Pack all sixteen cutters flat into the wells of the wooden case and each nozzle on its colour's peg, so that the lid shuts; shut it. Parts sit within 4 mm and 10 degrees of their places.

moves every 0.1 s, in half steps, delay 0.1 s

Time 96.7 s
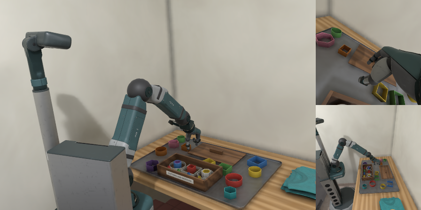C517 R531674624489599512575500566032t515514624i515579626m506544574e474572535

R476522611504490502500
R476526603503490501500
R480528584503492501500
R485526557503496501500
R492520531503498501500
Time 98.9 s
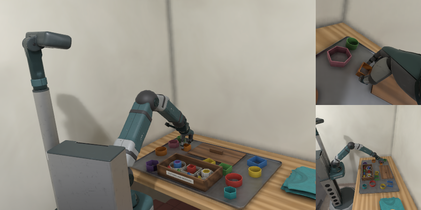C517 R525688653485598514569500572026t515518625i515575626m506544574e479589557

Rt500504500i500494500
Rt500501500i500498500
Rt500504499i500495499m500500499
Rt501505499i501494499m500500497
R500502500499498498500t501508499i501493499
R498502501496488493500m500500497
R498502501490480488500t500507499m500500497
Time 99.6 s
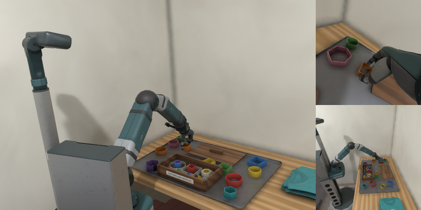C517 R525688653486598514569500573023t515520624i515572626m506544572e479589557

R497502502488474484500m500500497
R498502504488472484500m500500497
R497504502489474483500
R497504502492474484500
R497504502491472482500
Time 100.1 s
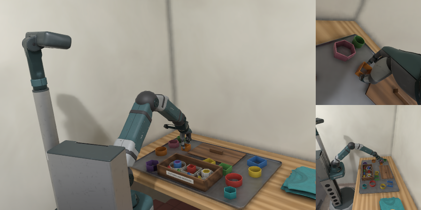C517 R524688653497600502551500586023t516520624i515572626m506544568e479590558

R497502502491472482500
R496504500493474481500
R494504499494474483500
R496502500495474482500
R496498500495474482500
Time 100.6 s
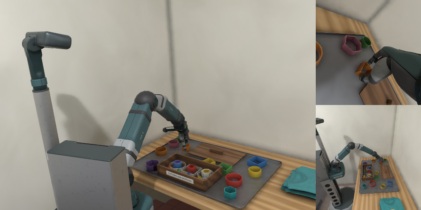C517 R524688653514599496528500596023t515520624i515572626m506544567e478590559

R497480495497484488500
R500456486500496496500
R502442458500508504500
R502440430500514507500
R503448408503518508500
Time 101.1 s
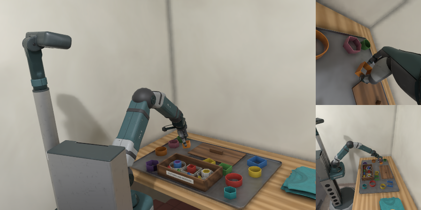C517 R524681649522598496519500598023t515520624i515572626m506544567e476585554

R504458398503520508500
R505468392501522509500
R506476391501524509500
R507482389501526509500
R508486386503526508500
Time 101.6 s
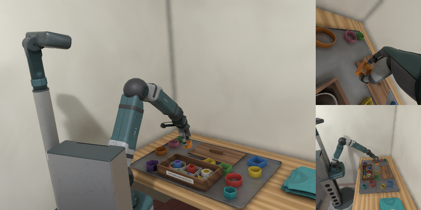C517 R524670623514599495537499593023t515520624i515572626m506544567e470570534

R508492386503528508500
R508500386503528508500
R506514391503528508500
R507522403503526508500
R506530432500518504500
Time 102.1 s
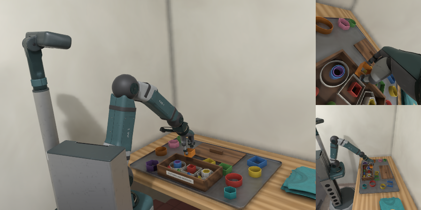C517 R524669594506600497558499581023t515520624i515572626m506544567e463563517

R505530463499510503500
R505522482
R503512491500502500500
hold
hold
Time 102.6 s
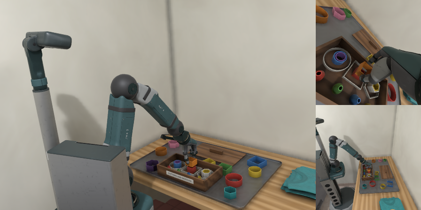C517 R525675584503600497566500576023t515520624i515572626m506544567e463562515

hold
R500504500499498498500
R500510500499496498500
R501516502
R501520502
